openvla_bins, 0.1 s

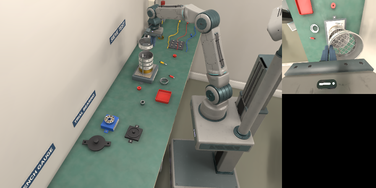R 79 -325 1506, 0 70 71, -94 -23 23, 3. Base. Camera 1927, -1 -70 -71

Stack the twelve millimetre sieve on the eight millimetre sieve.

128 135 136 128 128 128 0 128 128 128
